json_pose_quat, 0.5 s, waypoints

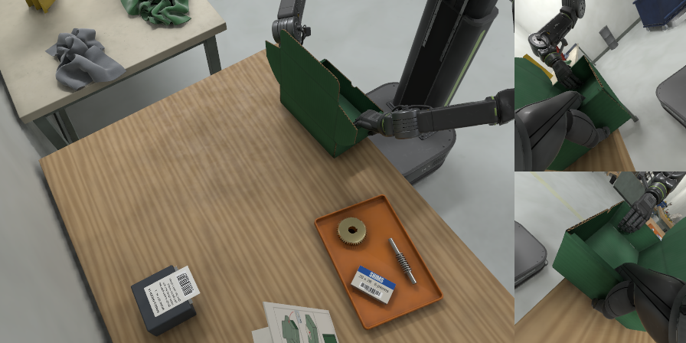R 491 -48 796, 2 -17 -99, -4 98 -17, 5, tips 13 35 103, 18 52 104, 3 54 103, -10 53 101, -23 55 91. L 431 211 807, 1 -7 -100, -10 99 -7, 7, tips 14 -35 103, 17 -53 104, 3 -55 104, -10 -55 101, -24 -56 92. Base. Camera 1035 694 1872, -21 -45 -87, -85 52 -6
{"right": {"position": [0.491, -0.048, 0.796], "rotation": [0.006, -0.023, 0.996, -0.086], "gripper": 0.005, "thumb": [0.013, 0.035, 0.103], "index": [0.018, 0.052, 0.104], "middle": [0.003, 0.054, 0.103], "ring": [-0.010, 0.053, 0.101], "little": [-0.023, 0.055, 0.091]}, "left": {"position": [0.431, 0.211, 0.807], "rotation": [0.002, -0.050, 0.998, -0.035], "gripper": 0.007, "thumb": [0.014, -0.035, 0.103], "index": [0.017, -0.053, 0.104], "middle": [0.003, -0.055, 0.104], "ring": [-0.010, -0.055, 0.101], "little": [-0.024, -0.056, 0.092]}, "base": [0.000, 0.000, 0.000]}

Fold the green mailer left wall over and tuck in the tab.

{"right": {"position": [0.490, -0.048, 0.790], "rotation": [0.003, -0.023, 0.996, -0.091], "gripper": 0.000, "thumb": [0.015, 0.057, 0.092], "index": [0.018, 0.043, 0.101], "middle": [0.003, 0.052, 0.103], "ring": [-0.010, 0.051, 0.100], "little": [-0.023, 0.054, 0.091]}, "left": {"position": [0.431, 0.208, 0.790], "rotation": [0.000, -0.052, 0.998, -0.035], "gripper": 0.000, "thumb": [0.014, -0.040, 0.101], "index": [0.017, -0.054, 0.105], "ring": [-0.010, -0.055, 0.102], "little": [-0.023, -0.056, 0.092]}}
